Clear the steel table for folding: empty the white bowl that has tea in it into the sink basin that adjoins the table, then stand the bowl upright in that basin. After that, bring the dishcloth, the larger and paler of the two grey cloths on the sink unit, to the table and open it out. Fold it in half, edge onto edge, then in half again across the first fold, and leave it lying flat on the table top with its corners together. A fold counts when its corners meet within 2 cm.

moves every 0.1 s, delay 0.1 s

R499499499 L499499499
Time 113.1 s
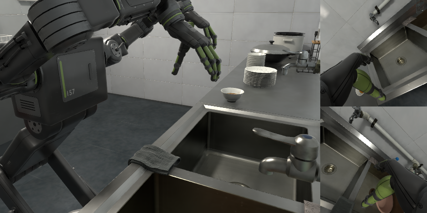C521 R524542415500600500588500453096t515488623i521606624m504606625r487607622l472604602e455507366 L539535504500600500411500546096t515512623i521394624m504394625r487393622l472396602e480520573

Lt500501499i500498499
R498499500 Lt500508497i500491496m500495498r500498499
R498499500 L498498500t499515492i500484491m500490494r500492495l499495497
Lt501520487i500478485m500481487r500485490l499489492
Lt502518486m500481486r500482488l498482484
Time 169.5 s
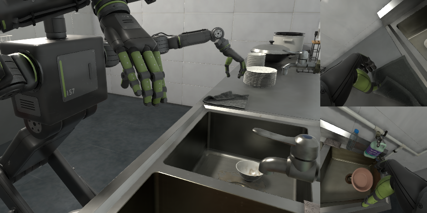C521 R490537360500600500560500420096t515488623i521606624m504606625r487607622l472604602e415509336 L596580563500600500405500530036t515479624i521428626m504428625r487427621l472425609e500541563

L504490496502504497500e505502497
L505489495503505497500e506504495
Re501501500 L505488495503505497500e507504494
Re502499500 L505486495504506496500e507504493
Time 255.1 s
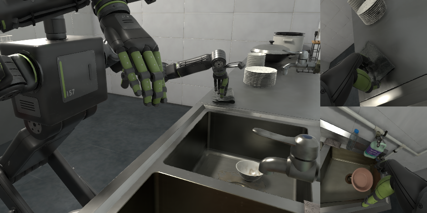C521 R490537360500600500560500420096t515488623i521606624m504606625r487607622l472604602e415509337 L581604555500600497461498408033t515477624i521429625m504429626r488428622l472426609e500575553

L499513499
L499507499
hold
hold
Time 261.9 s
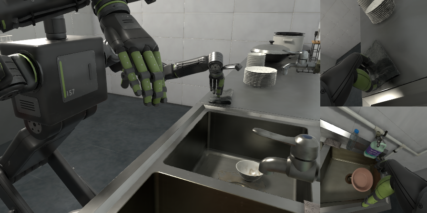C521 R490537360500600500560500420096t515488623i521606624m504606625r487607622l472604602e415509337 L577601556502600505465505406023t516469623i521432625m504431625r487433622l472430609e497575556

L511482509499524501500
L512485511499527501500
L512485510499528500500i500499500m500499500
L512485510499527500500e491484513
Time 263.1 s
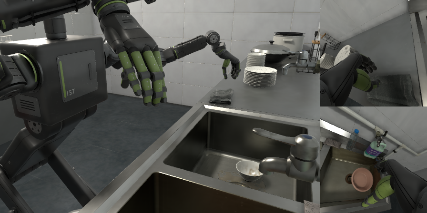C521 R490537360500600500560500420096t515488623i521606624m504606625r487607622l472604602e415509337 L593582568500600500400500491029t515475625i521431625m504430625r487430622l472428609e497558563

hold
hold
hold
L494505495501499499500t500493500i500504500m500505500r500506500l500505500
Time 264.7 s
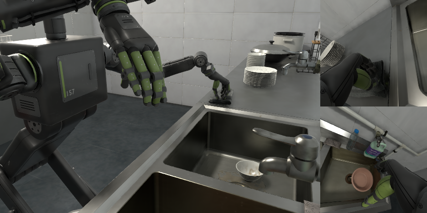C521 R490537360500600500560500420096t515488623i521606624m504606625r487607622l472604602e415509337 L579606553503600500400503492014t515467624i521439625m504438626r487438622l472436609e481580565

hold
hold
L498501499t500511500i500489500m500490500r500491500l500491500
L497501499t500517500i500484500m500484500r500490500l500489500
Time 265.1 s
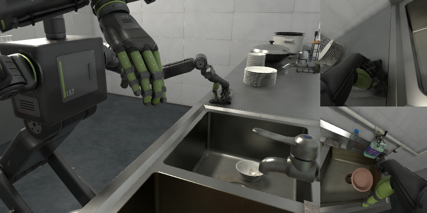C521 R490536360500600500560500420096t515488623i521606624m504606625r487607622l472604602e415509337 L579608553503600500400503492013t515467624i521439625m504439625r487438622l472436609e481581565

L496501499t500518499i500482499m500483499r500490500l501489500
L496501500t500516499i500486499m500487499r500494500
L495501500t500512499
L495500499t500502500i500495500m500495500r500500499l500501500
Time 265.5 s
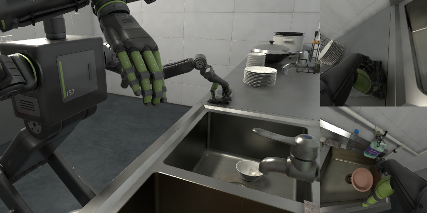C521 R490536360500600500560500420096t515488623i521606624m504606625r487607622l472604602e415509337 L578608553503600500400503492043t515480623i521422624m504423624r487427622l473424609e480581565

L496500499t501485499i500506500m500503500
L496500499t503469494i500516499m500509500r500501500
L496500499t504458485i499524496m500514498
L496500500i499519496
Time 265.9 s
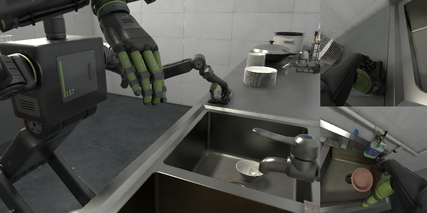C521 R490536360500600500560500420096t515488623i521606624m504606625r487607622l472604602e415509337 L576608553503600500400503492032t516471622i521425624m504423624r487427621l473425609e479582565

Lt501486495i500511498m500508499r500504500l500504500
L498498499t500498501i500507499m500504500r500505500l500506500
L499490499t499505504i500503500m500501501r500506500l500506500
L500483501500498500500t499508505i500502500m500501501r500505500l500505500
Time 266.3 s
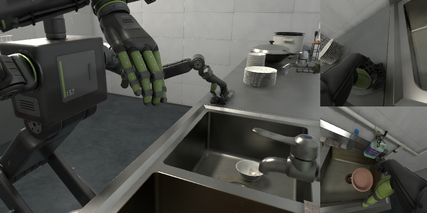C521 R490536360500600500560500420096t515488623i521606624m504606625r487607622l472604602e415509337 L576609553503600500400503492003t517451617i521434624m504433623r487430622l473428609e478582565

L505480508500492499500t499508504i500501500r500504500
L509483516500485500500t499507503i500499501m500500501l500503500
L512490523500480500500t499505502r500502500
L514496526501477500500t500505502l500502500
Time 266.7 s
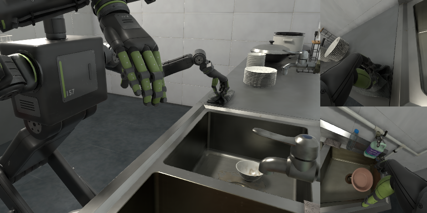C521 R490536360500600500560500420096t515488623i521606624m504606625r487607622l472604602e415509337 L578602556503600500402503481011t516460622i521435624m504433624r487435622l472433609e481579565

L515499526500475500500t500515502i500496501m500497501r500493500l500493500
L515499526500475500500t500517501i500492500m500493500r500489500l500490500
L513501524500478500500i500493500m500494500l500490500
L511503520501482500500
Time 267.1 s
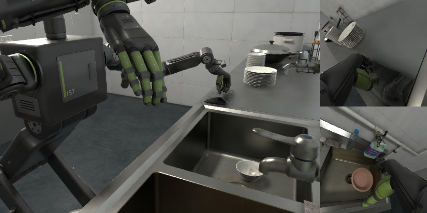C521 R490536360500600500560500420096t515488623i521606624m504606625r487607622l472604602e415509337 L584602568502600501415502447028t515473624i521431625m504430625r487431622l472429610e489574563

L506508512501489500500
L502513505501495499500
L501514503
L502511505500500500500
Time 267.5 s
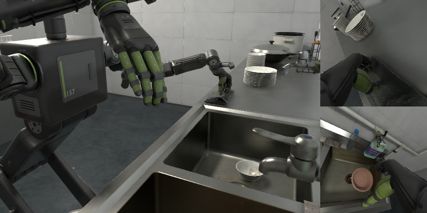C521 R490537360500600500560500420096t515488623i521606624m504606625r487607622l472604602e415509337 L588606574502600502426503432038t515480624i521426625m504426625r487425622l472424610e493574560

L506505509
L507500512
L507494511
L505487508t500500501
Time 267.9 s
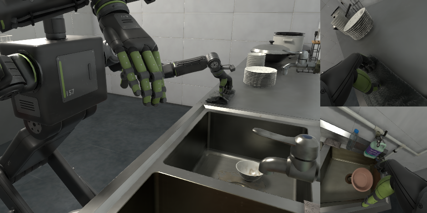C521 R490536360500600501560500420096t515488623i521606624m504606625r487607622l472604602e415509337 L590608578502600502427503432039t515480624i521427625m504427625r487425622l472424610e495574558

L502482504
L499480501
L498486499
hold
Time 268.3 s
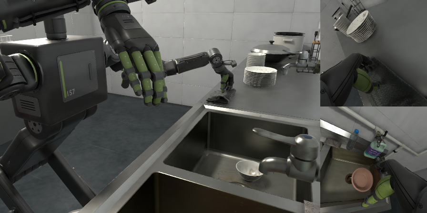C521 R490537360500600500560500420096t515488623i521606624m504606625r487607622l472604602e415509337 L592604580502600502426502432039t515480625i521426625m504426625r487425622l472424610e498571558

Lt500500499
hold
hold
L499498500
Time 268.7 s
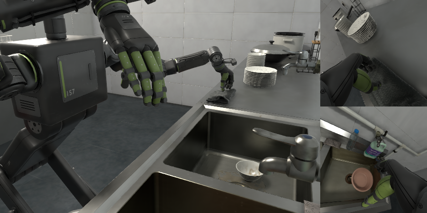C521 R490537360500600500560500420096t515488623i521606624m504606625r487607622l472604602e415509337 L592602580502600502426503432039t515480624i521426625m504426625r487425622l472424610e498571558

L499494499500501500500t500496500i500504500m500504500r500505500l500504500
L499488497500502500500
L499479495500504500500m500504500
L498469493500507500500t500497500m500501500l500502500
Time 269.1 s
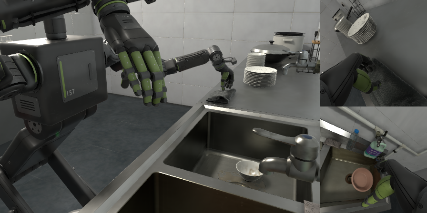C521 R490537360500600500560500420096t515488623i521606624m504606625r487607622l472604602e415509337 L592600580502600502425502433034t515478624i521429625m504429625r487429622l472427610e498570558

L498463492499508501500t501486497i500507499m500503499
L498462492499508501500t500496499i500502500m500501500e506482503
L499468492499507501500t501487497i500507499m500505499
L498477495500505501500t499507502i500497501m500499501
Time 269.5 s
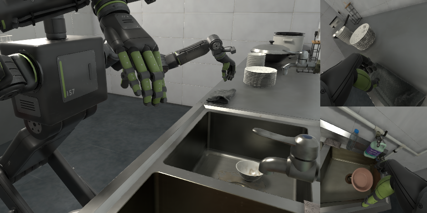C521 R490537360500600500560500420096t515488623i521606624m504606625r487607622l472604602e415509337 L592586577501600501419501442020t516468623i521434624m504432624r487430622l472428610e499564560

L499486497500503500500
L499493498
hold
hold
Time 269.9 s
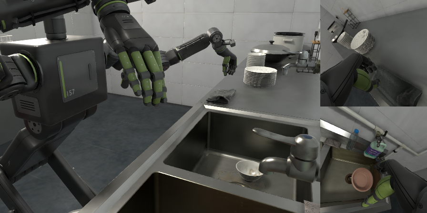C521 R490537360500600500560500420096t515488623i521606624m504606625r487607622l472604602e415509337 L591579575500600501416501446027t515474624i521432625m504431625r487430622l472428610e501561559

hold
L493504496500505500500
L488511492499511501500
L481517488499516501500e479517511
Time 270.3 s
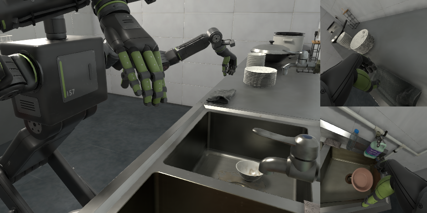C521 R490537360500600500560500420096t515488623i521606624m504606625r487607622l472604602e415509337 L591580574500600501414500448029t515475624i521431625m504431625r487430622l472428610e499562561

L477521484500520501500e476526508
L475524482500522501500
L475524483499523501500
L474524483499523501500
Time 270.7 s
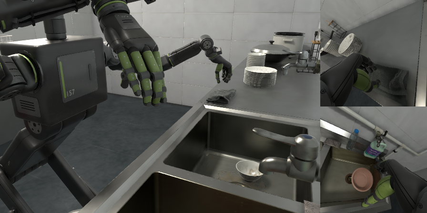C521 R490537360500600501560500420096t515488623i521606624m504606625r487607622l472604602e415509337 L582589568499600500403499474029t515475624i521431625m504431625r487430622l472428610e490571564

L475524484500522501500
L481521487500517501500
L487518490500512501500
L492516493500507501500
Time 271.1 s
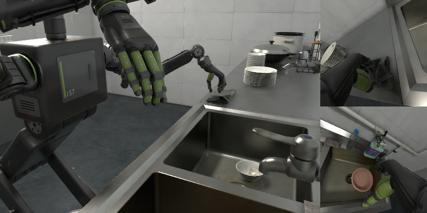C521 R490536360500600500560500420096t515488623i521606624m504606625r487607622l472604602e415509337 L573600562498600501400498505029t515475624i521431625m504431625r487430622l472428610e481582564

L496515496499504500500
L498514499
L498513500
L499507499
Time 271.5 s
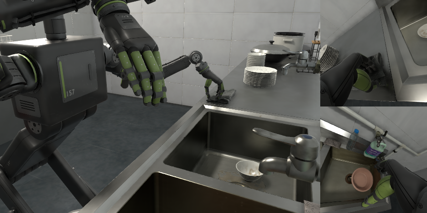C521 R490536360500600500560500420096t515488623i521606624m504606625r487607622l472604602e415509337 L570607560498600500401498513029t515475624i521431625m504431625r487430622l472428610e478586563

L499502499
hold
L499501500500500501500
L499501499500500500500
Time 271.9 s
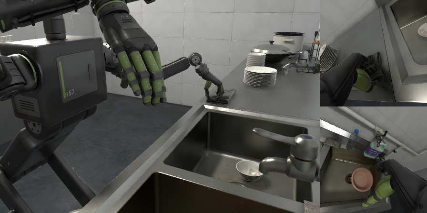C521 R490536360500600500560500420096t515488623i521606624m504606625r487607622l472604602e415509337 L570608560498600500401498513028t515475624i521432625m504431625r487430622l472428610e478587562

L497502500500500496500i501499500
L496502500499500492500
L495502500498500490500
L495501501499500490500
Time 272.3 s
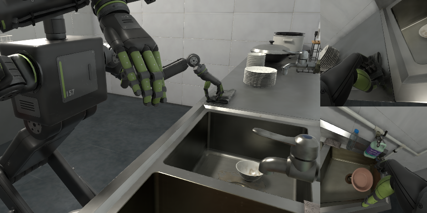C521 R490536360500600500560500420096t515488623i521606624m504606625r487607622l472604602e415509337 L570609560503600500401503513029t515475624i521431625m504431625r487431622l472428610e475590561

L496501501499500494500
L498502500
Lt500503500i499500500
hold
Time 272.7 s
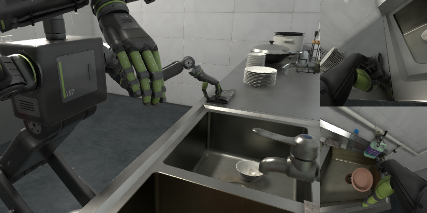C521 R490536360500600500560500420096t515488623i521606624m504606625r487607622l472604602e415509337 L569609560514599498402515513027t515473624i522431625m504431625r487431622l472428610e470594560

Lt500497500i500505500m500505500r500505500l500505500
L498502500500499499500t500498501
L496502500500499497500i500505500m500506500r500505500l500506500
L495502500500500497500t500497501i500505500m500506500r500505500l500506500
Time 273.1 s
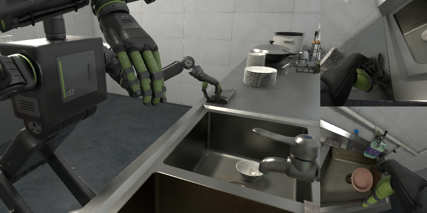C521 R490536360500600500560500420096t515488623i521606624m504606625r487607622l472604602e415509337 L569609560515599498402515513022t515471624i521434625m504434626r487434622l472432610e470594560

L495502500500500497500t500497500i500505500m500506500r500505500l500506500
L496502500499500495500t500498500i500505500m500506499r500505500l501506500
L496502500499500494500t500497500i500505500m500506499r500506500l501506500
L495502499499500493500i500505500m500506500r500505500l500506500
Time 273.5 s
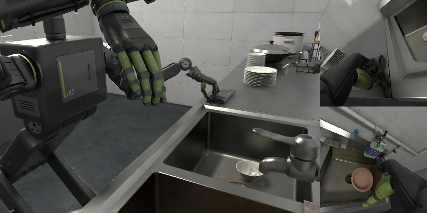C521 R490536360500600500560500420096t515488623i521606624m504606625r487607622l472604602e415509337 L568609561521598498403521513011t515466624i521440626m504440626r487440622l472439610e466597558

L495502500499500493500t500498501i500506500m500505500r500506500l500506499
L495502500499500495500t500497501i500507500m500506500r500506500l500506499
Lt500497500i500508499m500507499r500506500l500506500
L498503500t500496500i500509498m500507499r500506500
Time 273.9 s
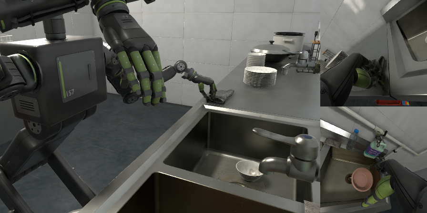C521 R490536360500600500560500420096t515488623i521606624m504606625r487607622l472604602e415509337 L566608561530595496406530512004t515463624i521443627m504444626r487446622l472446609e462601555

L499503500500500500500t500494500i499509498m500508499r500505500l500503500
Lt500497499i499505498m501504498
Lt502482493i498514495m501509496
Lt504466483i497522490m502514492
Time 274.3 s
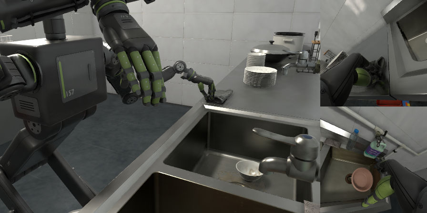C521 R490536360501600501560500420096t515488623i521606624m504606625r487607622l472604602e415509337 L566608561531595496406532513000t515462626i522447626m503448628r487453622l472451609e461601555

Lt507455474i497528486m502517491
L499503499i496527486
hold
hold
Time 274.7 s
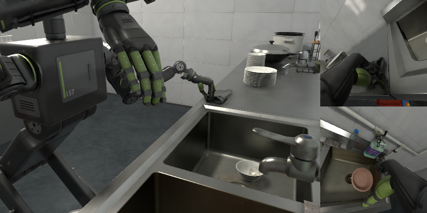C521 R490536360500600500560500420096t515488623i521606624m504606625r487607622l472604602e415509337 L566608561531595496406531512000t514461625i522448626m503450627r487453622l472451609e461601555

L501498499500501503500
L503492499500501507500
L504487499501501508500
L504483498502501508500
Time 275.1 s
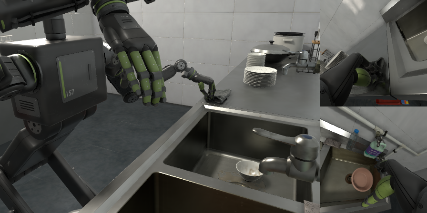C521 R490536360500600500560500420096t515488623i521606624m504606625r487607622l472604602e415509337 L566607561527596496405527513000t515461625i522448626m503450626r487453622l472451609e463599557

L504483498501502508500
L503485498501502507500
L501490499501501505500
hold
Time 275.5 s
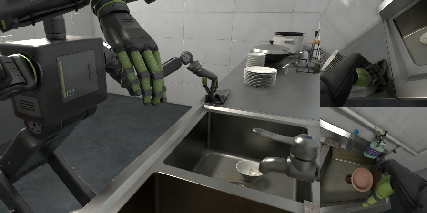C521 R490536360500600500560500420096t515488623i521606624m504606625r487607622l472604602e415509337 L568601560515599498403516516000t515461625i522448626m503451626r487453622l472451609e470591562

hold
hold
hold
hold
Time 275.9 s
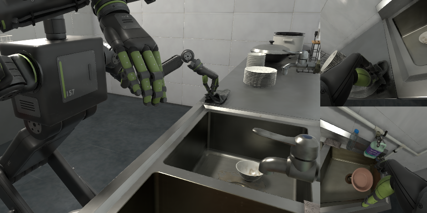C521 R490536360500600500560500420096t515488623i521606624m504606625r487607622l472604602e415509337 L568601560513599498402514516000t515461625i522448626m503451626r487453622l472451609e471590563

L500499499
hold
hold
hold
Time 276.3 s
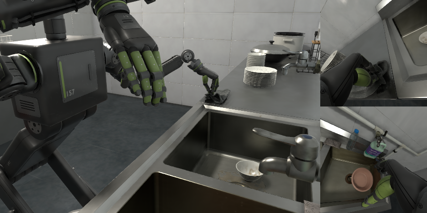C521 R490536360500600500560500420096t515488623i521606624m504606625r487607622l472604602e415509337 L568601560513599498402514516000t515461625i522448626m503451626r487453622l472451609e471590562

L504501497501501503500
L508504495501502507500
L509507494501503507500
L508508494501502505500
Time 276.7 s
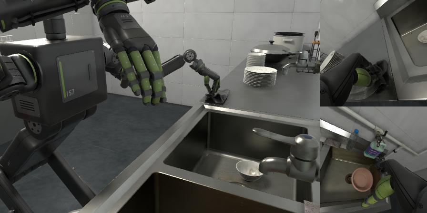C521 R490536360500600500560500420096t515488623i521606624m504606625r487607622l472604602e415509337 L570602559509600499402509518000t515461625i522448626m503451626r487453622l472451609e474587563

L506508495501501503500
L504507496
L502505497
L500501499
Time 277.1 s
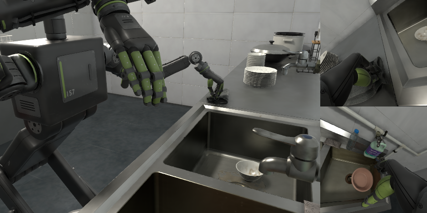C521 R490536360500600500560500420096t515488623i521606624m504606625r487607622l472604602e415509337 L573606557503600500402503520000t515461625i522448626m503451626r487453622l472451609e478585563

hold
hold
Lt506457475m503514492
Lt504469484i497516492m502505495r500493500l499494501
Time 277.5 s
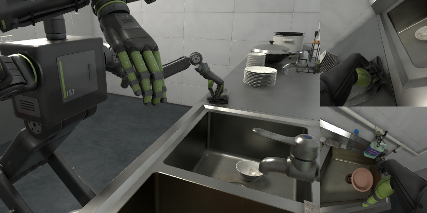C521 R490536360500600500560500420096t515488623i521606624m504606625r487607622l472604602e415509337 L573606557503600500402503520000t515461625i522448626m503451626r487453622l472451609e478586563

Lt501496497i499496499m501489499r499484501l498485501
Lt499516500i498482500m500480500r499476500l500479501
Lt497521500i493481499m501482500r500482500
Lt499524500i496481498m501482499r501489499l501491499
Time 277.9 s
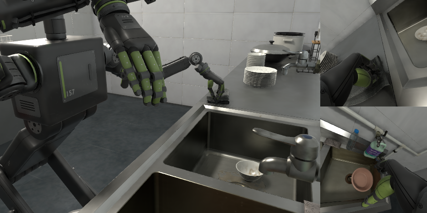C521 R490536360500600500560500420096t515488623i521606624m504606625r487607622l472604602e415509337 L573606557503600500402503520003t516460623i524443626m504442625r486439623l471438610e478586563

Lt500510500i498492499m501492500r501495499l501493499
Lt500502500i500498500m500496500
Lt500498501m500501501
Lt500498500
